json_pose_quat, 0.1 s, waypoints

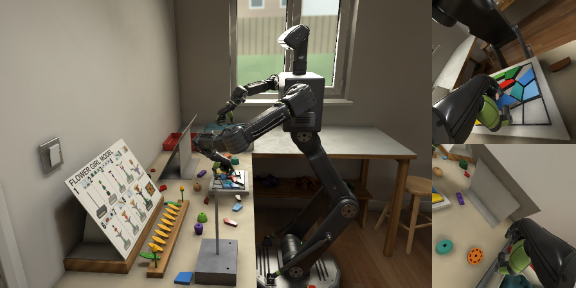R 396 -300 966, 1 1 -100, 95 32 1, 21, tips 16 21 107, 17 72 108, 6 43 74, -10 40 66, -22 39 60. L 373 99 812, 0 0 -100, 93 37 0, 12, tips 18 -28 107, 17 -64 108, 7 -45 62, -10 -43 56, -22 -42 51. Base. Camera 249 1473 1438, 11 -94 -31, -99 -11 -2
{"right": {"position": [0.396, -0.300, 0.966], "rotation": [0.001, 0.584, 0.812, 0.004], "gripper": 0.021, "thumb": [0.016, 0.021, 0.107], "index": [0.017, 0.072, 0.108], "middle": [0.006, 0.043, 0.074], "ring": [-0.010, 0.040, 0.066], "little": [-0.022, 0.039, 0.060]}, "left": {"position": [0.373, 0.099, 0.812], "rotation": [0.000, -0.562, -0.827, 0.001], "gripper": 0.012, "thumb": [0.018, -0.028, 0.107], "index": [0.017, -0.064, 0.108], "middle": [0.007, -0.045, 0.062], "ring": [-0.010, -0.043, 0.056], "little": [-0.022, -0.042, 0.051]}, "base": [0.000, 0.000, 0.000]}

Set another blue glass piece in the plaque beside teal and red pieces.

{"right": {"position": [0.396, -0.299, 0.966], "rotation": [-0.001, 0.581, 0.814, 0.001], "gripper": 0.022, "thumb": [0.017, 0.021, 0.107], "index": [0.017, 0.071, 0.108], "ring": [-0.010, 0.040, 0.065], "little": [-0.021, 0.039, 0.058]}, "left": {"position": [0.373, 0.095, 0.810], "rotation": [-0.001, -0.562, -0.827, 0.002], "gripper": 0.000, "thumb": [0.018, -0.032, 0.105], "index": [0.019, -0.058, 0.105], "middle": [0.007, -0.045, 0.063], "little": [-0.022, -0.042, 0.050]}}
